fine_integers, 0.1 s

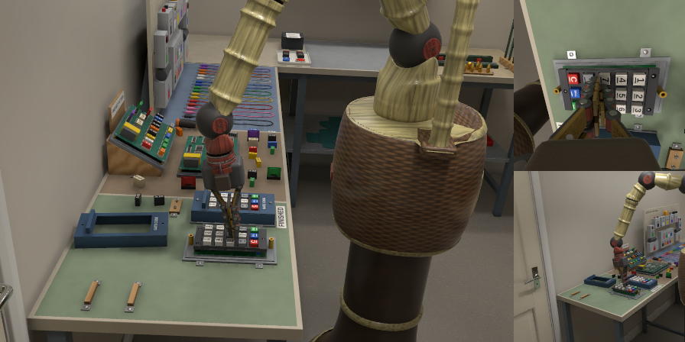R 436 311 73, -17 -2 -98, 98 10 -17, 0. Base. Camera 284 1449 797, 8 -89 -44, -99 -11 5
43610,31145,7305,-20208,-22461,1985,0,0,0,0

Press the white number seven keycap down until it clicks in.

43391,32217,6643,-20205,-22443,1970,20,-23,-15,0
